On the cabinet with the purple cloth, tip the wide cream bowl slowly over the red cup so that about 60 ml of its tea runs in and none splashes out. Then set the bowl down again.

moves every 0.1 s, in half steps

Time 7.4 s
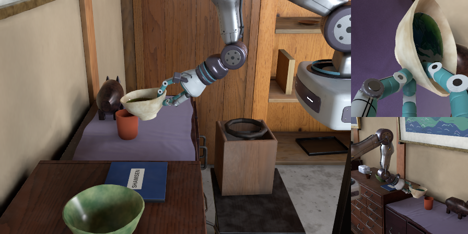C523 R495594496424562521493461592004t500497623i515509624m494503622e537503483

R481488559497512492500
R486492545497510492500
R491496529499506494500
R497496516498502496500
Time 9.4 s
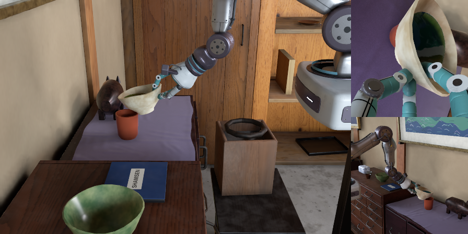C523 R492594504431568524496463593004t500497623i515509624m494503622e541499486

hold
hold
hold
R502498500500500500500
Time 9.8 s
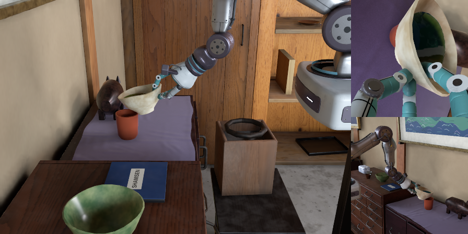C523 R492594504431568524496464593004t500497623i515509624m494503622e541499486

R502500498498498496500
R500498496499498494500
R500496496497498490500
R498492496495498488500
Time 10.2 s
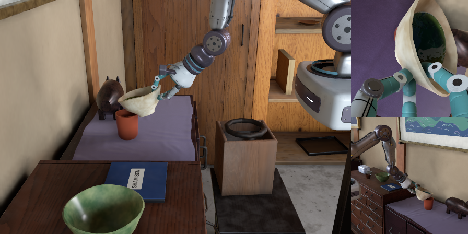C523 R492594503436573522492466594004t500497623i515509624m494503622e542498486

R498490500495500486500
R498488502495500486500
R500488502495500486500
R500488502497500490500
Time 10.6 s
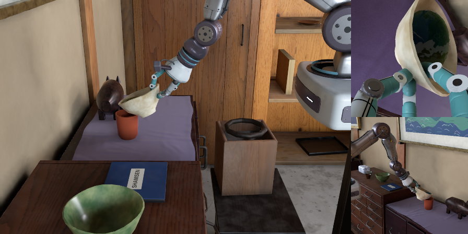C523 R491593503444581519489470595004t500497623i515509624m494503622e544495485

R502492500497500494500
R504494500498500496500
hold
R506496501500500500500
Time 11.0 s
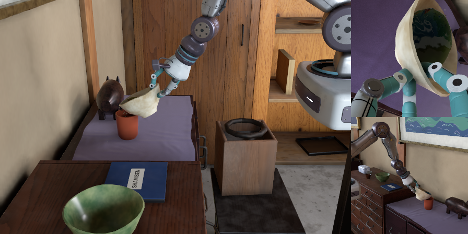C523 R491592503447583518488472595004t500497623i515509624m494503622e545494485

R506496501500500500500
hold
R504496500500500500500
R504496500500500500500
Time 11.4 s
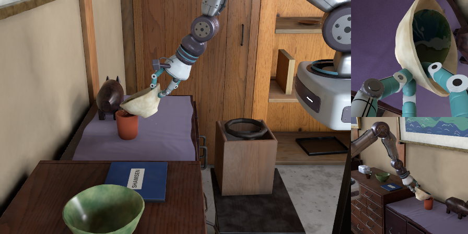C523 R492592503448584517487473595004t500497623i515509624m494503622e545493485

R502496500500500500500
R502496502500500500500
R502496502500500500500
R502496502500500500500
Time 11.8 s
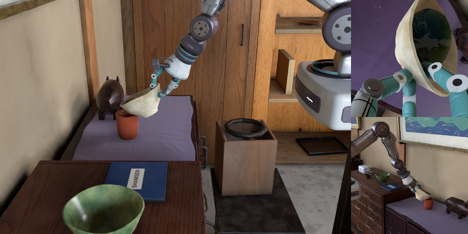C523 R492592503449584517487473595004t500497623i515509624m494503622e545493485

R502496500500500500500
R502494500500500498500
hold
R502496502500500500500
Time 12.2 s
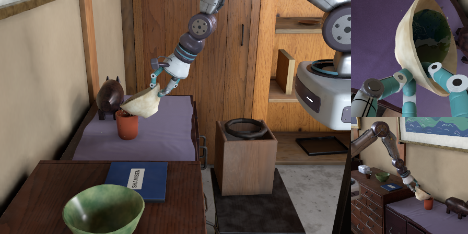C523 R492592503451585516486474595004t500497623i515509624m494503622e545493484

R502496502500500500500
hold
R502494502500500500500
hold
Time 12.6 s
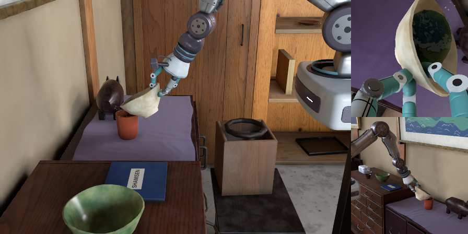C523 R492592503451586516486474596004t500497623i515508624m494503622e545493484

R502496500500500500500
R502496500498500498500
hold
R502496502
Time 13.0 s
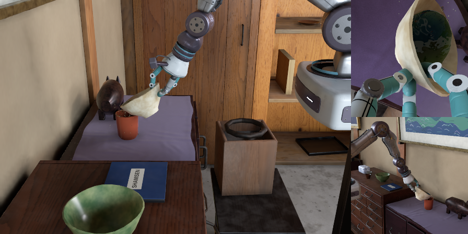C523 R492592503453587516486475596004t500497623i515508624m494503622e545493484

R502496502500500500500
R502496502
R502494502500500500500
R502494502500500500500
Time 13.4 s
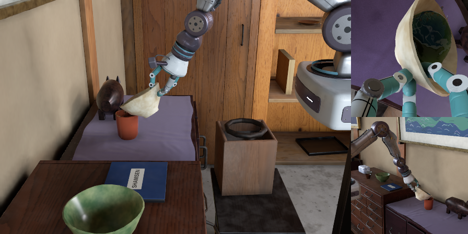C523 R491591503454587515486476596004t500497623i515508624m494503622e545493484

hold
R502496500500500500500
R502496500498500498500
hold
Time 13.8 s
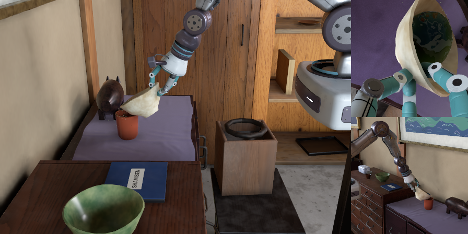C523 R491591503456588515485476596004t500497623i515508624m494503622e545493484

R502496502
R502496502500500500500
R502494502
R502494502500500498500
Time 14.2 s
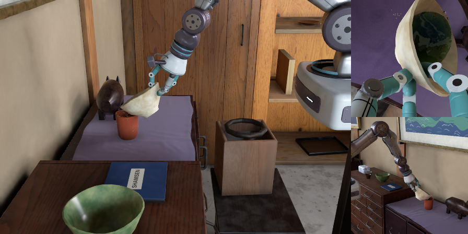C523 R491591503456589515485477596004t500497623i515508624m494503622e545493484

hold
hold
R500496500500500500500
hold
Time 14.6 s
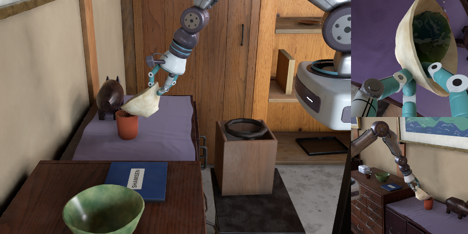C523 R491591503458590514484478596004t500497623i515508624m494503622e545493484

R500496502500500498500
R502496502
R502496502500500498500
R500494502
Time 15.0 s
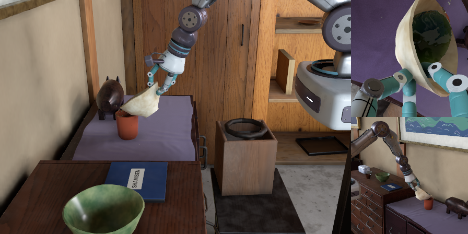C523 R491590503459590514484478596004t500497623i515508624m494503622e545493484

R500494502500500500500
R498494502500500500500
R498496502498500498500
R498496504
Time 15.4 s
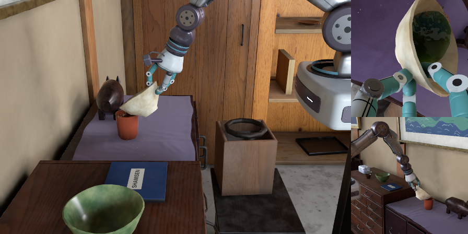C523 R490590503461591513484479596004t500497623i515508624m494503622e545493484

R498496504
R502498502502500504500
R504502500503500510500
R510506499505500516500
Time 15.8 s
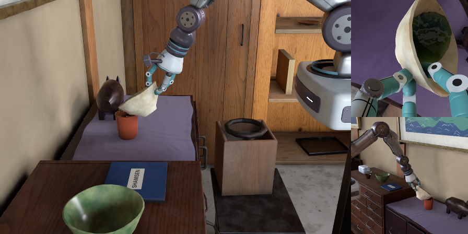C523 R489591504458589514484477596004t500497623i515508624m494503622e545493485

R512508497506500521500
R512510497506500523500
R510506499504500518500
R508502501503500512500
